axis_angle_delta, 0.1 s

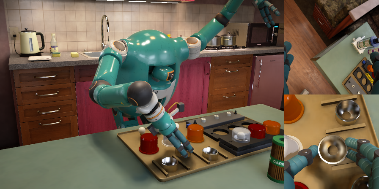R 656 -270 36, 12 59 -80, 98 -20 0, 43, tips 0 -30 145, 12 30 147, -12 31 147. L 397 495 431, 60 19 -78, 65 -68 34, 126, tips 0 75 145, 12 -74 147, -12 -74 147. Base. Camera 1233 -755 418, -83 49 -27, 50 86 1

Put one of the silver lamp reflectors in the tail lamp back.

right position: -0.6 1.3 2.9; rotation: 0.01 -0.13 -0.99 0.2; gripper: 2.8; thumb: 0.0 1.1 -0.3; index: 0.0 -0.8 -0.2; middle: 0.0 -1.0 -0.2
left position: 0.0 0.0 0.0
base: 0.0 0.0 0.0
